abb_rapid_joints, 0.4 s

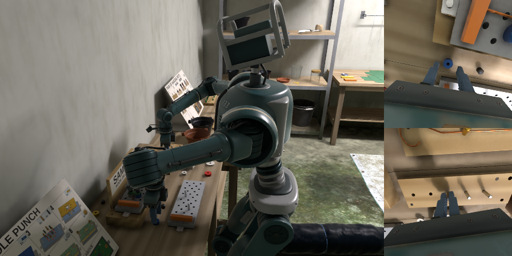R joints 76 56 -98 103 78 -73 40, 432 -274 44, -1 -1 -100, 17 -99 1, 7. L joints 93 42 -124 118 -105 62 -100, 359 170 36, 0 1 -100, -1 -100 -1, 43. Torso joints 417. Base. Camera 50 1036 781, 17 -90 -40, -98 -18 -2
T_ROB_R: MoveAbsJ [76.4,56.2,-98.3,103.1,77.7,-73.5,39.8], vmax, fine, tool0;
T_ROB_R: g_MoveTo 6.7;
T_ROB_L: MoveAbsJ [92.8,41.6,-123.7,118.3,-104.6,61.5,-100.4], vmax, fine, tool0;
T_ROB_L: g_MoveTo 42.6;
Set_torso [417.0];
Set_base [0.0,0.0,0.0];

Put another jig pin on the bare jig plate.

T_ROB_R: MoveAbsJ [79.1,57.2,-96.4,106.7,79.6,-77.5,41.5], vmax, fine, tool0;
T_ROB_R: g_MoveTo 0.0;
